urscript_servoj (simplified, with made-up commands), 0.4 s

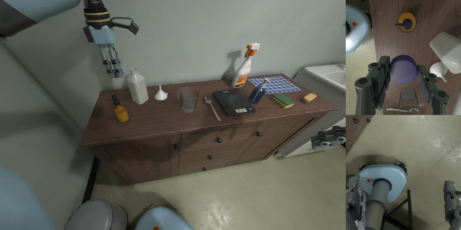R joints 29 0 82 0 -113 0, 509 -241 975, -5 0 -100, 0 -100 0, 104. L joints 5 58 111 61 -105 151, 368 463 1066, 0 0 -100, 73 69 0, 40. Torso joints 603. Camera 136 46 1283, 56 40 -73, 58 -82 0
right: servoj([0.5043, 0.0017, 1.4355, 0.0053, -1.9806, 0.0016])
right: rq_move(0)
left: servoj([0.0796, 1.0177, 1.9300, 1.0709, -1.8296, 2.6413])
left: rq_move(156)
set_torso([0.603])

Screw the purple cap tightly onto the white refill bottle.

right: servoj([0.5050, 0.0017, 1.4343, 0.0049, -1.9799, 0.0013])
left: servoj([0.3321, 0.9456, 1.5948, 0.9558, -1.9189, 2.8050])
left: rq_move(178)
